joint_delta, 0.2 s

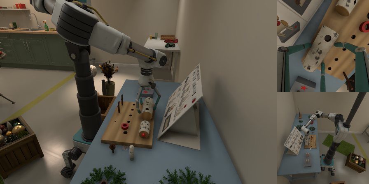R joints 75 38 -106 91 -104 66 49, 471 -124 32, 0 0 -100, -99 -17 0, 89, tips 0 -50 199, 44 25 199, -44 26 200. Torso joints 484. Base. Camera 649 -829 511, -26 85 -46, 95 30 1

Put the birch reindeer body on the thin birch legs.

R500500500500500500500492t500505500i496497500m504497500 B500500500
